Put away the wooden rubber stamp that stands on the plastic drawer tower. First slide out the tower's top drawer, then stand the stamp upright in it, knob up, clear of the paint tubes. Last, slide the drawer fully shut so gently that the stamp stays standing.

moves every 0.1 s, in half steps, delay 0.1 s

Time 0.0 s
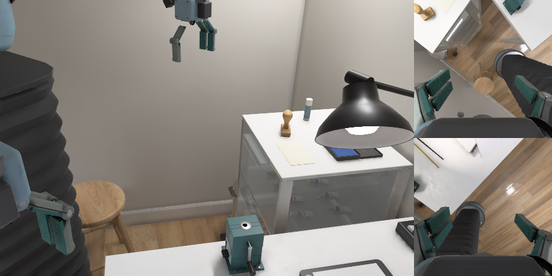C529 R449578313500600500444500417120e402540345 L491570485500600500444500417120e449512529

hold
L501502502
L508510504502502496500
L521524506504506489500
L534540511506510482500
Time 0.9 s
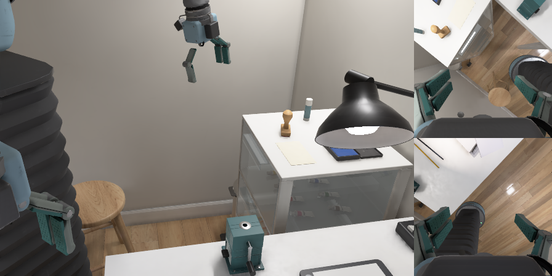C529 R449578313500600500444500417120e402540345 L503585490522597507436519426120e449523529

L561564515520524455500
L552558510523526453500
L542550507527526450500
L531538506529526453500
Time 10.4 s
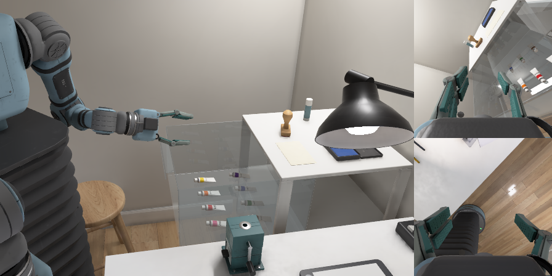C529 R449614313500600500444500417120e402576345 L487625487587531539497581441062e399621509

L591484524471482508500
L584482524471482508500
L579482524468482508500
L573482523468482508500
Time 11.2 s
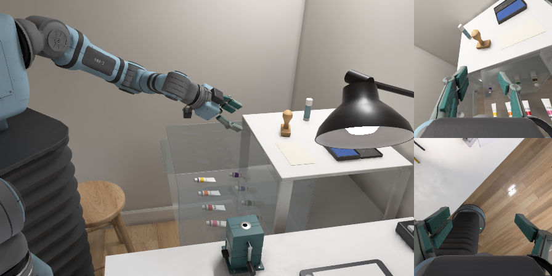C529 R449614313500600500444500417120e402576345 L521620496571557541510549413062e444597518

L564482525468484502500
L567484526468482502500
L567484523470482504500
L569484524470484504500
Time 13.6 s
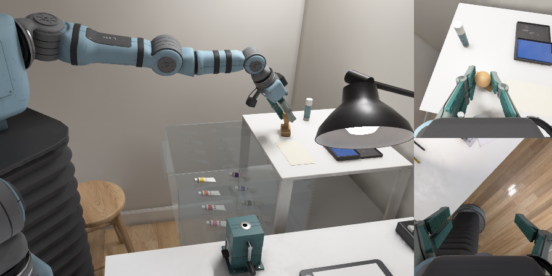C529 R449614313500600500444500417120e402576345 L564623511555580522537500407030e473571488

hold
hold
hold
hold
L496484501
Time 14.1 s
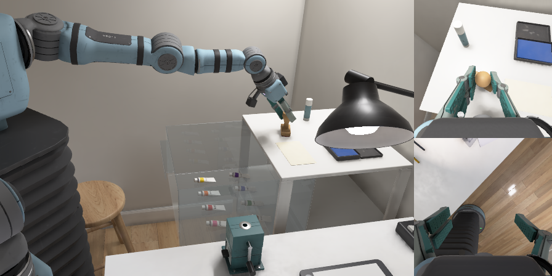C529 R449614313500600500444500417120e402576345 L564623511555580522537500407030e473570487

L488470502
L468466498
L445466496
L422482493498500501500
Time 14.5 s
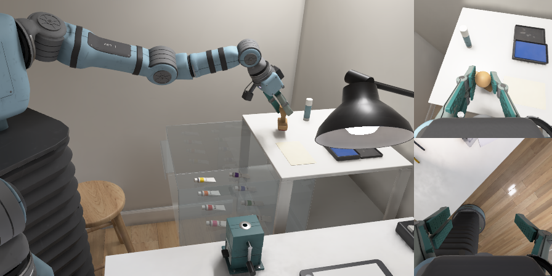C529 R449614313500600500444500417120e402576345 L559617511556580523537500407030e469580494

L404500493
L396512489498498504500
L399518487
L410540488
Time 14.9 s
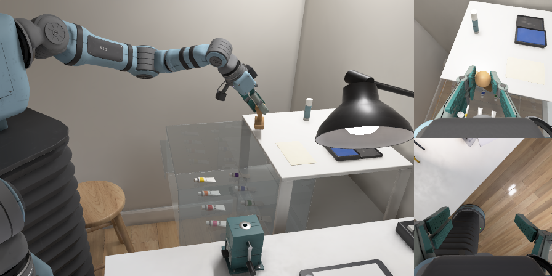C529 R449614313500600500444500417120e402575345 L538617508558578525539500408030e454585516

L425566494496500508500
L447588502496502508500
L469598510498506507500
L483600517498508504500
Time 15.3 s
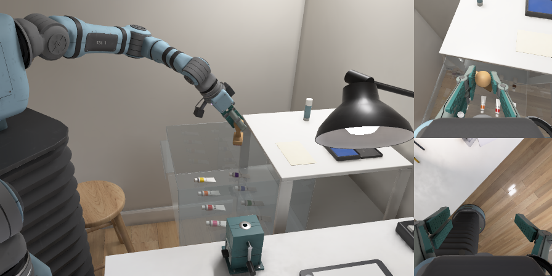C529 R449614313500600500444500417120e402576345 L525632507556580523538500407030e446574529

L485600520498510501500
L484594518500510500500
L483590517502508499500
L483578511502506499500
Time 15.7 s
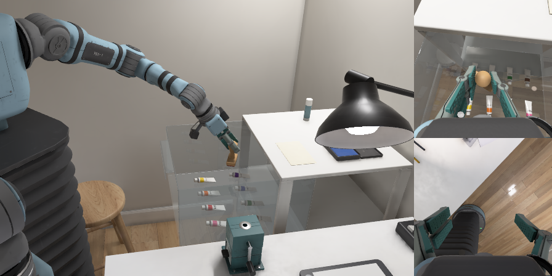C529 R449614313500600500444500417120e402576345 L522652511556581518532500405030e439588528

L487568506
L493552503
L496532501
L497514500
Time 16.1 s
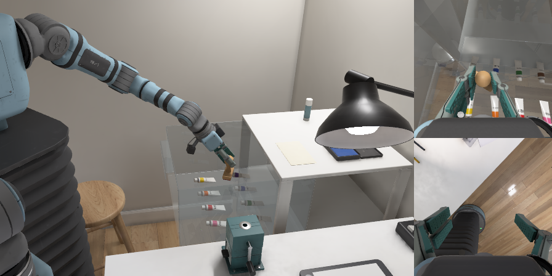C529 R449614313500600500444500417120e402576345 L520668513557581517529500404030e434600523

L500506500
L500502500
hold
hold
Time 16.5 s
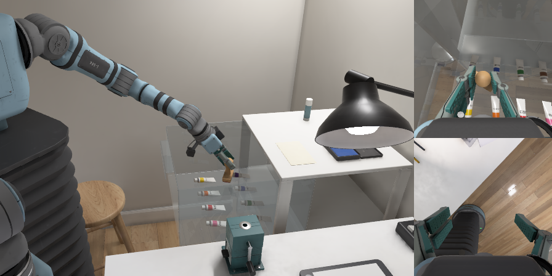C529 R449614313500600500444500417120e402576345 L520670513557581517529500404030e434602521

hold
L500510500
L500522500
L499526498
L499526498
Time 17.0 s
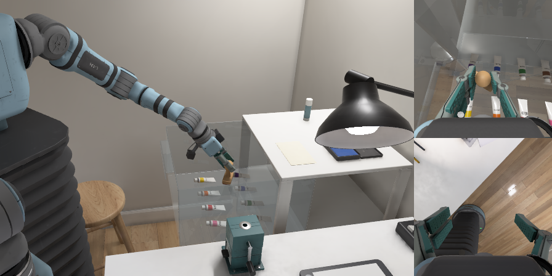C529 R449614313500600500444500417120e402576345 L520673513557581517529500404030e434604520

L497522500
L498516501500500500522
L500506500
hold
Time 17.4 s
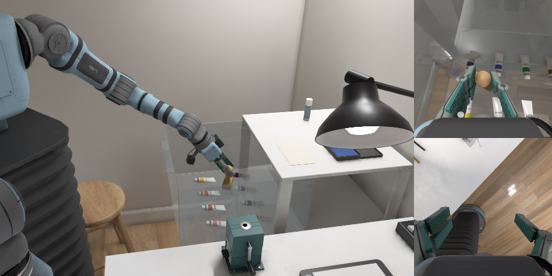C529 R449614313500600500444500417120e402576345 L520677513557581517529500404032e433607517

hold
hold
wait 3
L497484500
L494466499
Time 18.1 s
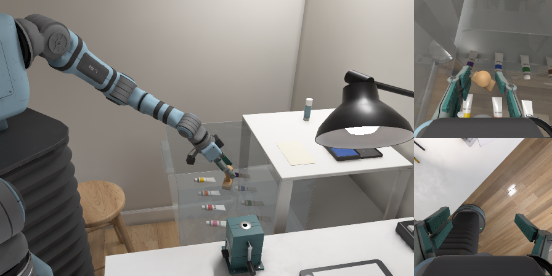C529 R449614313500600500444500417120e402576345 L520677513557581517529500404052e433607516

L493444498
L492428496500500497500
L489418486503500495500
L484412474507500489500
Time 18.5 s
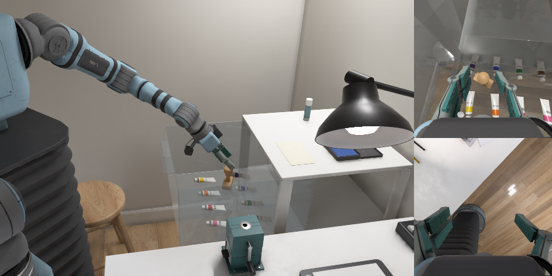C529 R449614313500600500444500417120e402576345 L518666512558580518529500404052e433598525

L480410462510502484500
L473412455512502480460
L460418450514502479460
L444432450512504477460
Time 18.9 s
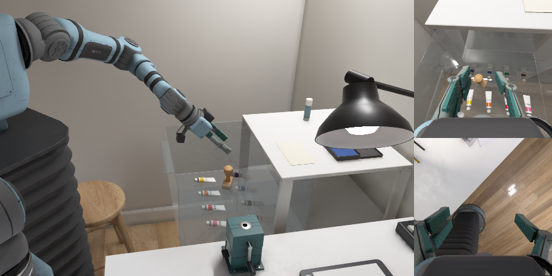C529 R449614313500600500444500417120e402576345 L513646504567571523529504404050e437582532

L431448450513506474464
L420464452513506471500
L414480454512504467500
L409490455509504464500
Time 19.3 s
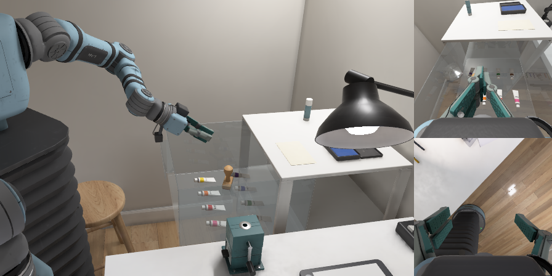C529 R449614313500600500444500417120e402576345 L500635494578557525526507404000e427592532

L405494456508504468500
L402496456505504475500
L402504456501506486500
L412514461496508495500
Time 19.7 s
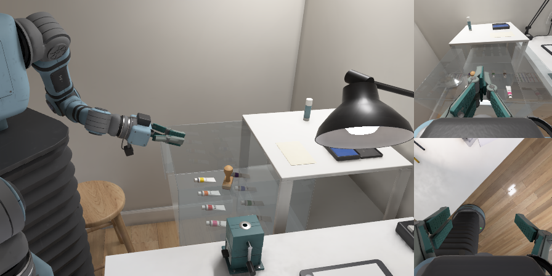C529 R449614313500600500444500417120e402576345 L477633483590535526525507403000e383616511

L428538468491508505500
L447562479489506514500
L467574488488506517500
L486572496490504516500
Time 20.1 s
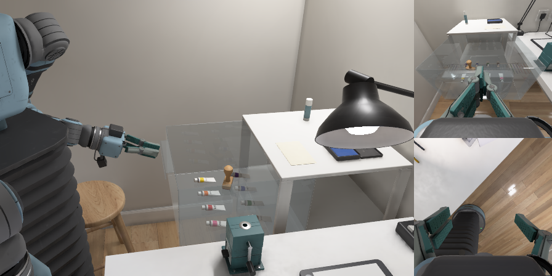C529 R449614312500600500444500417120e402576345 L462638476590537521521504402000e358611495

L504550502493502511500
L515522503497502505500
hold
L503502500
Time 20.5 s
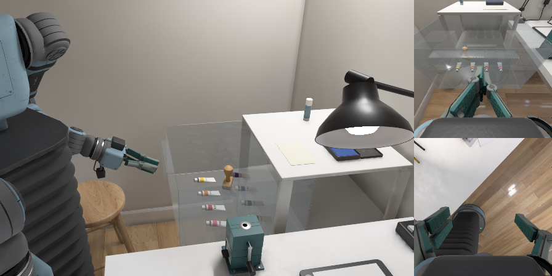C529 R449614313500600500444500417120e402576345 L461651476587546517519500402000e362612499

hold
hold
L507500502
L518500503
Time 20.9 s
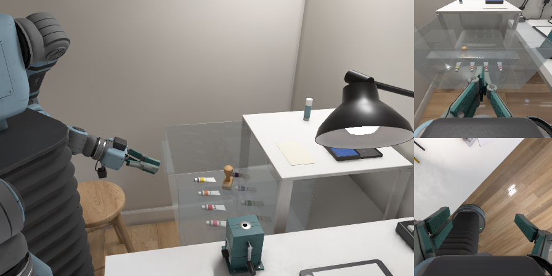C529 R449614313500600500444500417120e402576345 L462651476587547517519500402000e363613499

L529500504
L538498508
L549498509500498503500
L560498511499498506500
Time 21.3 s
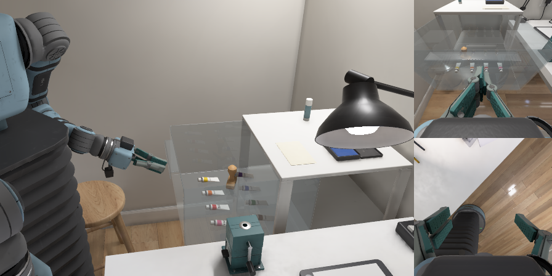C529 R449614313500600500444500417120e402576345 L466652477587547516519500402000e371615504

L570498510497496513500
L575496514494494518500
L577494512493492523500
L576492511493490529500
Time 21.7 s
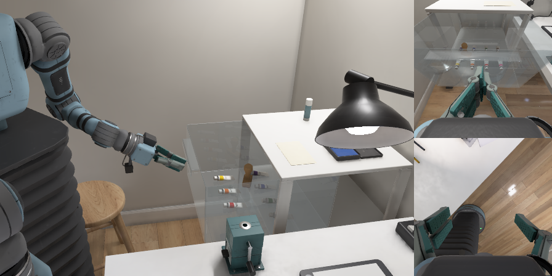C529 R449614313500600500444500417120e402576345 L480651479583553517521499402000e394617513

L574490509492488532500
L573490510492488532500
L574490512491490530500
L575488514490490529500
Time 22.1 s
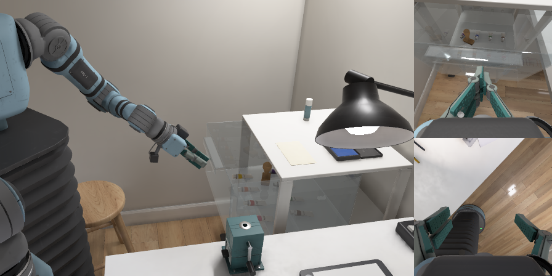C529 R449614313500600500444500417120e402576345 L497650482568571520529499404000e423612517

L574490512492490525500
L573492510494492521500
L564494510494496515500
L560494508496498508500
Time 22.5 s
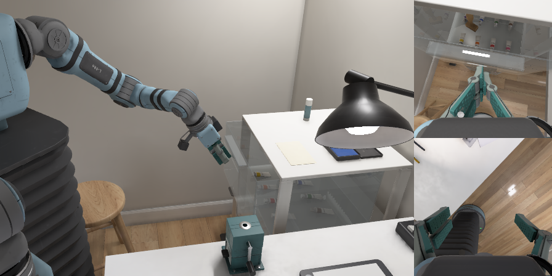C529 R449614313500600500444500417120e402576345 L516648485547586519538500407000e441606510

L546498506498498501500
L535500505
L525500503
L520500502
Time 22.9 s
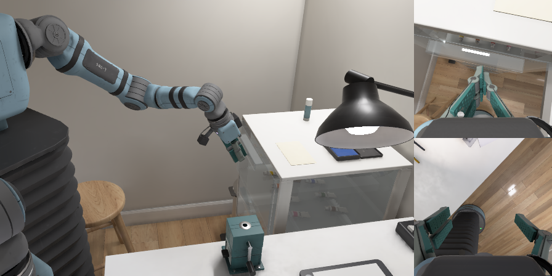C529 R449614313500600500444500417120e402576345 L527647487542589518540500408000e449605503

L515502503
L511502501
L508500501
hold
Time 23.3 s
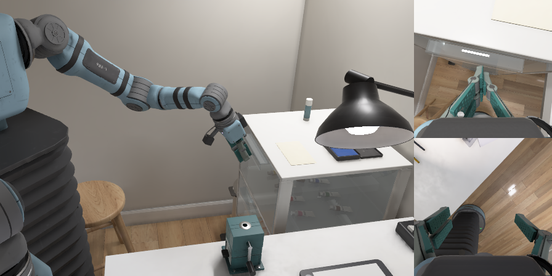C529 R449614313500600500444500417120e402576345 L530647488543589518539500408000e451605501

hold
L494500499
L479500494500500497540
L459500482502496499540
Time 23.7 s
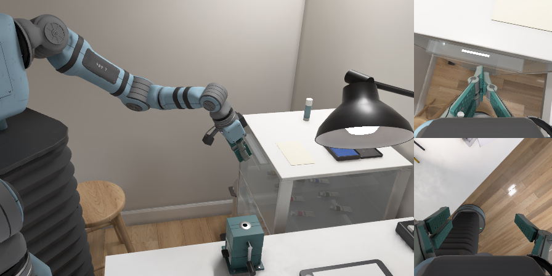C529 R449614313500600500444500417120e402576345 L530647488543589518539500408000e450605502

L446496469503492497540
L443496461502490496540
L450498461500488497540
L465500469500490500540
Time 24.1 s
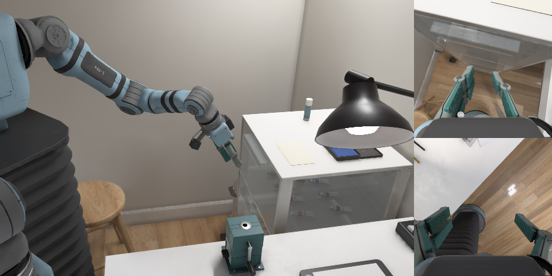C529 R449614313500600500444500417120e402576345 L519646481545587521544500410047e445609502

L478502482501494502540
L489502493501498502539
hold
L499500498
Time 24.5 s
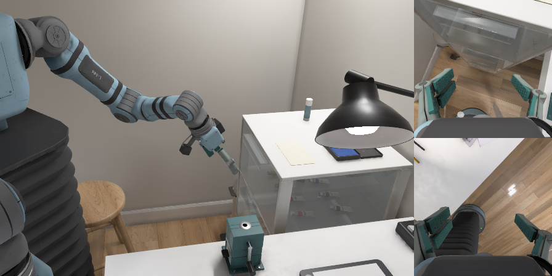C529 R449614313500600500444500417120e402576345 L514646477544586524548500412119e443613498

hold
hold
hold
hold
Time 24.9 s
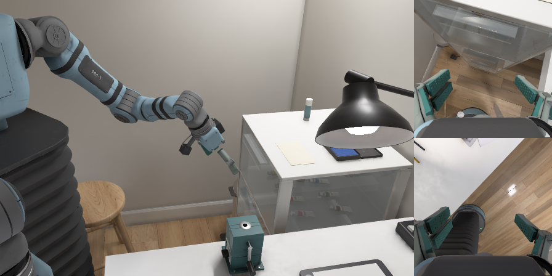C529 R449614313500600500444500417120e402576345 L514646477544587524548500412120e443613498

hold
hold
hold
hold
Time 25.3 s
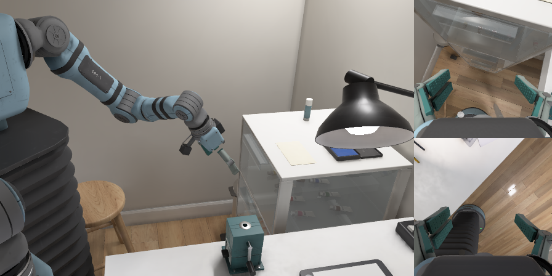C529 R449614313500600500444500417120e402576345 L514646477544587524548500412120e443613498

hold
hold
hold
hold
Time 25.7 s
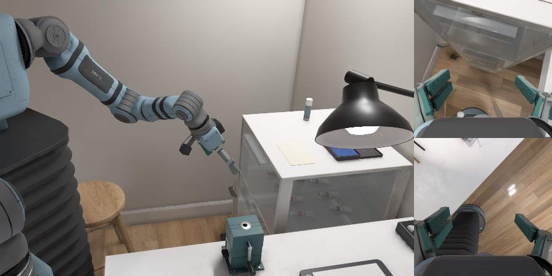C529 R449614313500600500444500417120e402576345 L514646477544587524548500412120e443613498

done
